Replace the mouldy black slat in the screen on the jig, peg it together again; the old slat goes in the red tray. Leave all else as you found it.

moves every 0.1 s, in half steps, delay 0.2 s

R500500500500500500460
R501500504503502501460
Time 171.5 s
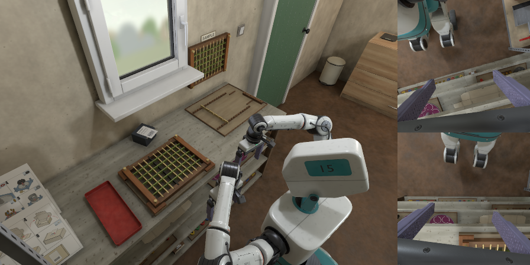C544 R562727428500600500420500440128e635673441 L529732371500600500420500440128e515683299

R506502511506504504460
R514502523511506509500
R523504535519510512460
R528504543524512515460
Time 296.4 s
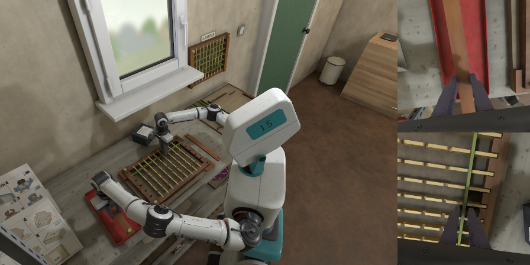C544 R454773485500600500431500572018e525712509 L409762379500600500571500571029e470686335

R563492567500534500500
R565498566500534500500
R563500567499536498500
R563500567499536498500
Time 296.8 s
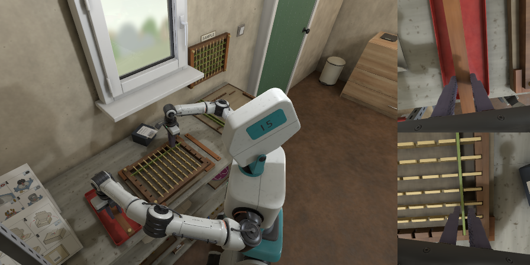C544 R466768498500600500449499586018e538711518 L409762379500600500571500571029e470686335

R564500569500536500500
R564500569500536500500
R563500567499534498500
R563500567499534498500
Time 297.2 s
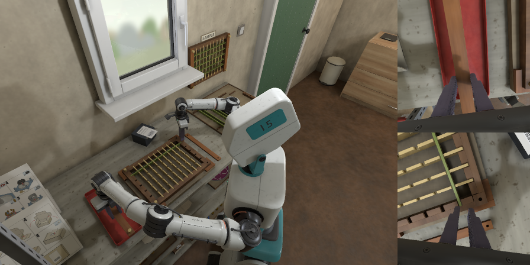C544 R480768513499600500474500597018e554711525 L409762379500600500571500571029e470686335

R563500567500536500500
R564500569500536500500e563488506
R566500568499536498500
R563500567500536500500
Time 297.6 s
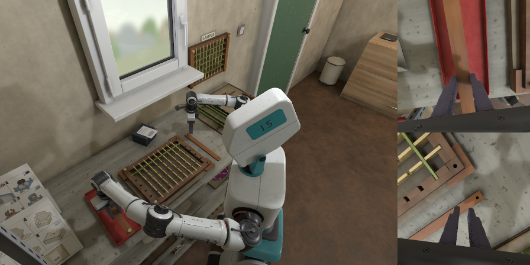C544 R492768526500600500498500600018e569710527 L409762379500600500571500571029e470686335

R563502567500534500500
R564500569502534499500
R564500569501536497500
R564502569499536498500
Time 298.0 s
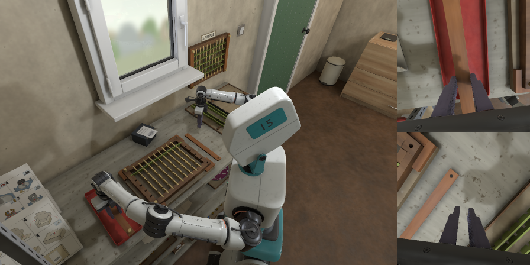C544 R508768543499600499529501596018e582708528 L409762379500600500571500571029e470686335

R563506567500534500500
R563508567502534499500
R557516561502532499500
R547524549500526500500
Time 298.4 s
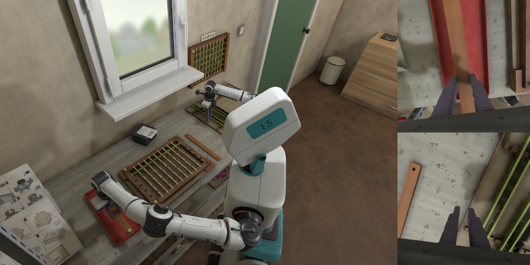C544 R521769557500600499551501586018e590707526 L409762379500600500571500571029e470686335

R533528533500518500500
R515524518502510499500
R505516507
hold
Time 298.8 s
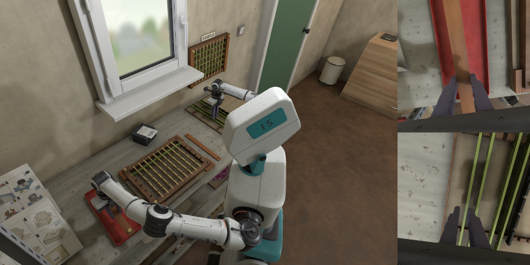C544 R533774569500600499569501572018e594707526 L409762379500600500571500571029e470686335

hold
R500500500
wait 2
R500508500
R500516500
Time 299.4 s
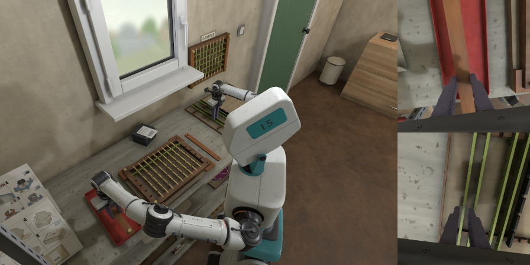C544 R534776570500600500571500571018e594707526 L409762379500600500571500571029e470686335

R500526500
R500532500
R500526500
R499516498
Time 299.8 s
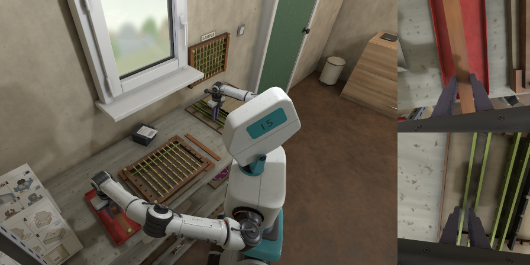C544 R534779570500600500571500571018e594707526 L409762379500600500571500571029e470686335

hold
R500502500
hold
R500500500500500500482
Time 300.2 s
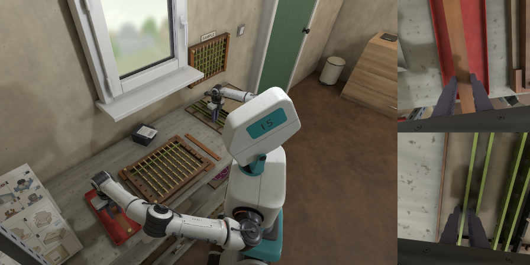C544 R534783570500600500571500571018e594707526 L409762379500600500571500571029e470686335

hold
hold
hold
hold
hold
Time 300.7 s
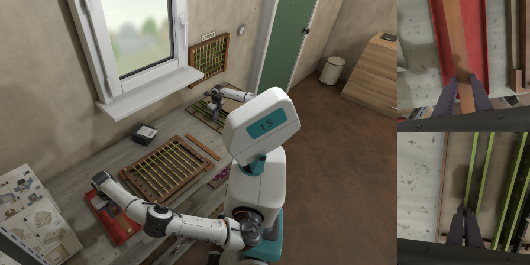C544 R534783570500600500571500571005e594707526 L409762379500600500571500571029e470686335

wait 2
R500492500
R500482500
R501470502
R502462499
R499448490500496500500
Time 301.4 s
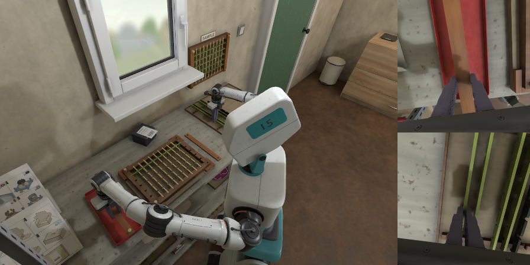C544 R533781570500600500570500571005e594707526 L409762379500600500571500571029e470686335

R493442475500490500500
R485456444500480500500
R476474413500468500500
R470490400497464499500
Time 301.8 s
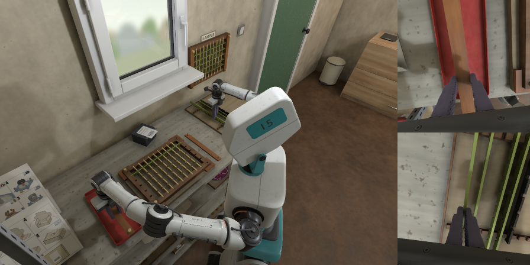C544 R533772569500600500569500573005e595706525 L409762379500600500571500571029e470686335

R466498402497464499500
R462502403498462501500
R459500406498462501500
R456500409498464501500
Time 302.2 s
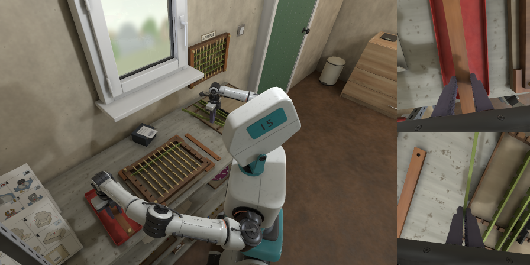C544 R528767550500600501550499587005e598705524 L409762379500600500571500571029e470686335

R453502413498464501500
R449500414497462499500
R446498417497462499500
R441500421498464501500e433504508 Le500500500
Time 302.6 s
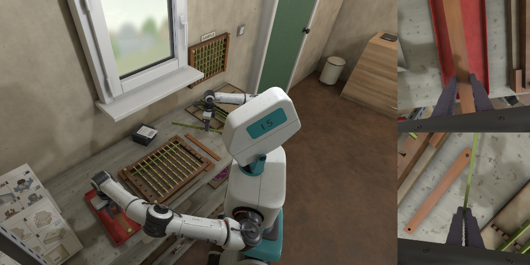C544 R517767527500600501520499598005e592707526 L409762379500600500571500571029e470686335

R438500424501464502500
R435498427501464502500
R433502430498464501500
R428500434498462501500
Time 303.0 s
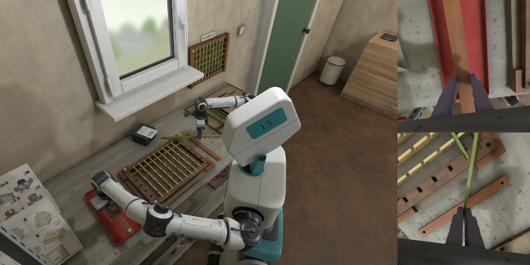C544 R504767509500600500491500600005e576708528 L409762379500600500571500571029e470686335

R425500435500462500500
R421500438501464502500
R418500442501464502500
R415498445499464503500
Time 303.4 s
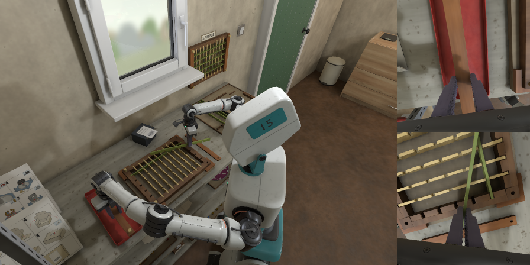C544 R491767496501600500466500594005e556710525 L409762379500600500571501571029e470686335

R416500447499464503500
R425510454501470502500
R440518466501476502500
R464520481501486502500
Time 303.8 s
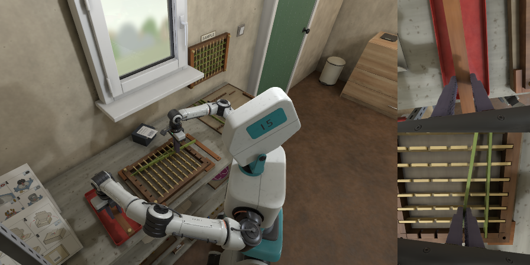C544 R470767481501600500439501579005e535711516 L409762379500600500571501571029e470686335

R485518493501494502500
R496512499
hold
hold
